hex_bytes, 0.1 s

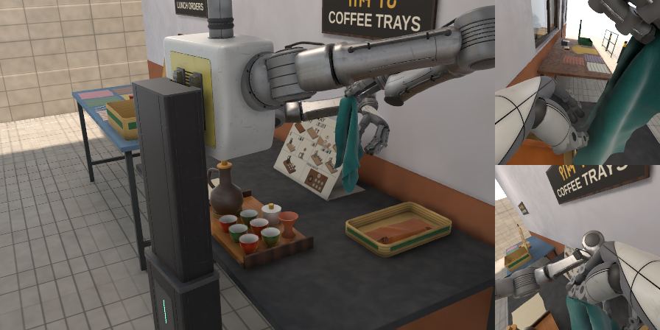R 296 336 1450, -72 58 38, 47 0 88, 0, tips 18 46 135, 26 52 135, 6 51 136, -11 51 132. L 343 510 1453, -50 74 -45, -67 0 74, 24, tips 15 -30 134, 25 -71 135, 7 -70 135, -11 -71 131. Base. Camera 828, -1 36 93, 100 4 0

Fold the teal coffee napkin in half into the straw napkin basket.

800800800800800800FFF800800800800800800800800800800800800800800800800800800D6E8087E87FF80080F800800813800800814800800800800
